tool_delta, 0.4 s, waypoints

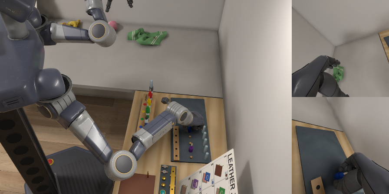R 200 1016 780, 0 100 0, 80 0 60, 14, tips 15 27 124, 15 67 125, 6 44 74, -10 40 66, -21 39 59. L -125 660 1224, 0 100 0, -91 0 -40, 96, tips 15 12 123, 21 -106 124, 4 -106 125, -13 -107 122, -28 -104 102. Base. Camera 1041, 0 72 69, 100 0 0

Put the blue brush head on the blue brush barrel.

R499500501500500500494t500504500i500495500m500500499r499500500l500500500 L500500500 B500500500
